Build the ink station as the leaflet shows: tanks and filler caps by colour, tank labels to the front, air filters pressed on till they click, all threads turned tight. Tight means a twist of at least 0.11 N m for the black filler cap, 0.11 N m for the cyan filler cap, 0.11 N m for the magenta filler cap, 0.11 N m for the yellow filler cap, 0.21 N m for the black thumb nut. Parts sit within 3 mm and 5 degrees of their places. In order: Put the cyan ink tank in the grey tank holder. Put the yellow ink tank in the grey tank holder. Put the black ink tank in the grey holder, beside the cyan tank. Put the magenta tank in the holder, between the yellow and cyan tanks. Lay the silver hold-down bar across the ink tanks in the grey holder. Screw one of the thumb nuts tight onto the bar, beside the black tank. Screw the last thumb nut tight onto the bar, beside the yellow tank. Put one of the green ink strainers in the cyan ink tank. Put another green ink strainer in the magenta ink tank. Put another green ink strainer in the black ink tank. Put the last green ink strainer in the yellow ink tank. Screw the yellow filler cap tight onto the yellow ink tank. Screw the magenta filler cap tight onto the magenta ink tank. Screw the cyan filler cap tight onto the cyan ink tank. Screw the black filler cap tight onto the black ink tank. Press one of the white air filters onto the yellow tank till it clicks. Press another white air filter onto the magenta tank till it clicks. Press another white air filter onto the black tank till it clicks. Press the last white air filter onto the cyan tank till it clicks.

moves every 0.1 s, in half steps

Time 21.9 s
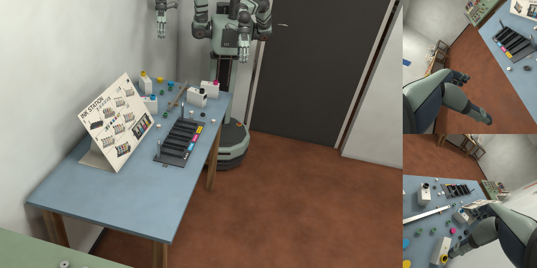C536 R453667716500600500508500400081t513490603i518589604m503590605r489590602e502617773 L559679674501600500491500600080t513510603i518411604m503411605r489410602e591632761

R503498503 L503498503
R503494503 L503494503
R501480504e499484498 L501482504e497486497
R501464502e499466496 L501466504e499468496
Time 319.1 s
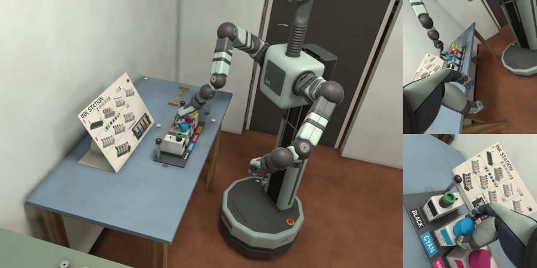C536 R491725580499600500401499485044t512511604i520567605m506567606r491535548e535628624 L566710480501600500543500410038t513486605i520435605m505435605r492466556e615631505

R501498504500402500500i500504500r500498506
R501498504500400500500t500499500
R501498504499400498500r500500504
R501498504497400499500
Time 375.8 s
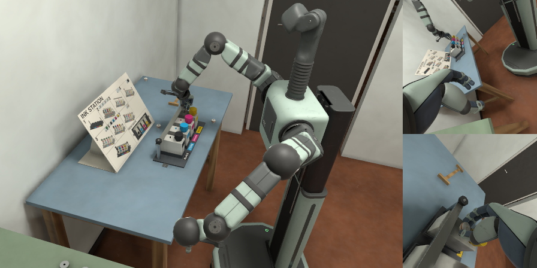C536 R491728619499600501543500590014t513526604i520553605m505554605r492536547e521626584 L504710407501600500510500400038t513486605i520435605m505435605r492466556e559631414

hold
hold
R501504502t502513496i499494498m500493497
R501508502t502517494i498492497m500491496
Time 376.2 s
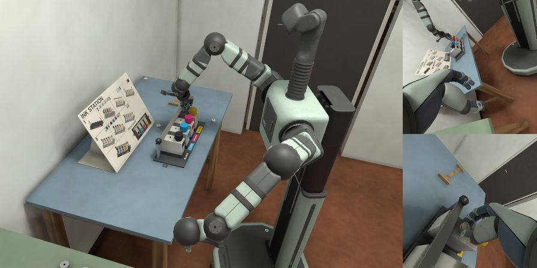C536 R491728619499600501543500590014t513526604i520552605m505554605r492536547e521626584 L504710407501600500510500400038t513486605i520435605m505435605r492466556e559631414

R503510501t503519494i498491497m499490496
R503514501t503521492i498490497m499489496
R501514502t503524490i498489496m499488495
R501514502t503525490i498488496
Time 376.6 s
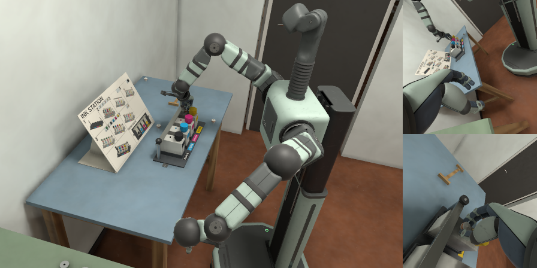C536 R491729619499600501543499590013t513527604i520552605m505553604r492536547e520627584 L505710407501600500510500400038t513486605i520435605m505435605r492466556e559631414

Rm500488495
Rt503524490
R503508501
R503502501
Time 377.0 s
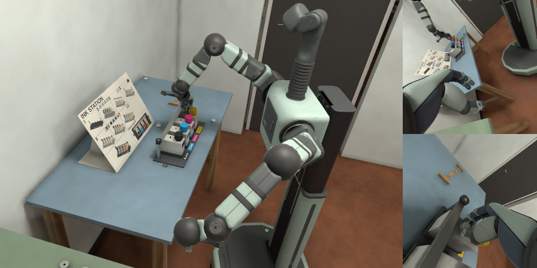C536 R491729619499600501543499590013t513527604i519552605m505553604r492536547e520627584 L505710407501600500510500400038t513486605i520435605m505435605r492466556e559632414

R503498501
R503494501
R503494501
R503494501t502517494i499491497m500491496
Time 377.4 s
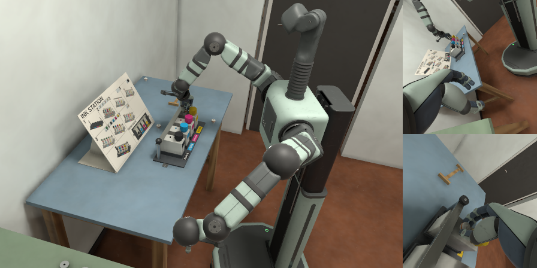C536 R491728619499600500543500590013t513527604i519552605m505553605r492536547e521626584 L504710407501600500510500400038t513486605i520435605m505435605r492466556e559632414

R503494501m500491497
Rt502518493m500490496
Rt502520492i498490496
Rt502521492i498489496m500489495
Rt501516495i499492498m500492497
R503496501t500505499i500497499m500497499
R503498501t500499500i500501500m499500500
Rm500501500
